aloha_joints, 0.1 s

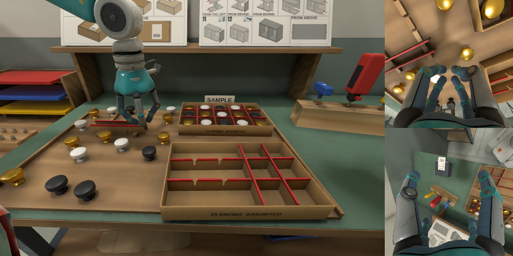R joints 130 21 -95 59 -69 103 147, 496 -42 449, 24 -34 -91, 4 94 -34, 126, tips 0 -73 123, 72 0 123, 0 72 123, -72 0 123. L joints 70 86 -91 123 -98 63 20, 356 373 86, 1 0 -100, 84 -55 1, 17, tips 0 15 123, 15 0 123, 0 -15 123, -15 0 123. Torso joints 470. Base. Head 37 32. Camera 148 54 285, 68 51 -53, 60 -80 0
[1.222, 1.495, -1.587, 2.141, -1.704, 1.092, 0.345, 0.14, 0.000, 0.015, 0.123, 0.015, 0.000, 0.123, 0.000, -0.015, 0.123, -0.015, 0.000, 0.123, 2.274, 0.374, -1.655, 1.022, -1.201, 1.806, 2.566, 1.00, 0.000, -0.073, 0.123, 0.072, 0.000, 0.123, 0.000, 0.072, 0.123, -0.072, 0.000, 0.123, 0.470, 0.000, 0.000, 0.000, 0.647, 0.560]

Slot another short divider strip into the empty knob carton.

[1.185, 1.588, -1.582, 2.116, -1.669, 1.062, 0.372, 0.14, 0.000, 0.015, 0.123, 0.014, 0.000, 0.123, 0.000, -0.016, 0.123, -0.015, 0.000, 0.123, 2.274, 0.374, -1.656, 1.022, -1.202, 1.806, 2.566, 1.00, 0.000, -0.073, 0.123, 0.072, 0.000, 0.123, 0.000, 0.072, 0.123, -0.072, 0.000, 0.123, 0.470, 0.000, 0.000, 0.000, 0.646, 0.560]
